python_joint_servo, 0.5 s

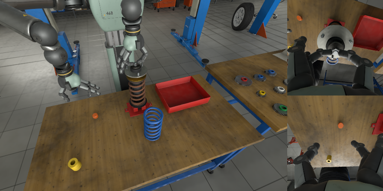R joints 105 59 -118 118 -73 -1 57, 443 -312 205, -1 -1 -100, -1 100 -1, 86, tips 0 -53 145, 23 103 129, 0 51 147, -23 103 129. L joints 118 11 -108 109 -70 22 105, 446 -2 334, 0 0 -100, -14 99 0, 13, tips 0 17 128, 23 -80 144, 0 -14 130, -23 -80 145. Torso joints 771. Base. Camera 989 -126 686, -67 20 -72, 30 95 -2
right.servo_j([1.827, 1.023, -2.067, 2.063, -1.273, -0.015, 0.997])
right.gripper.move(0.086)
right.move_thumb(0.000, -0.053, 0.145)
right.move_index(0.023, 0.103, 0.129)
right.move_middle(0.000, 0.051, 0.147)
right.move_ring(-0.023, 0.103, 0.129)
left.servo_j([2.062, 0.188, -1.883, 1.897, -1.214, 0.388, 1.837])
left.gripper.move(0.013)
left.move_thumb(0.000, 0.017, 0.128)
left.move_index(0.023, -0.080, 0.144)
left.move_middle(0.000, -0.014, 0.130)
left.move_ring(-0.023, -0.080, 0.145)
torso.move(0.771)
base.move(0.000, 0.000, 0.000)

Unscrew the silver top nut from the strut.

right.servo_j([1.827, 1.025, -2.067, 2.064, -1.273, -0.015, 0.995])
right.gripper.move(0.088)
right.move_index(0.023, 0.102, 0.129)
right.move_middle(0.000, 0.052, 0.147)
right.move_ring(-0.023, 0.102, 0.129)
left.servo_j([2.049, 0.192, -1.870, 1.893, -1.229, 0.384, 2.880])
left.gripper.move(0.000)
left.move_thumb(0.000, 0.006, 0.122)
left.move_index(0.023, -0.077, 0.145)
left.move_middle(0.000, 0.004, 0.119)
left.move_ring(-0.023, -0.077, 0.145)
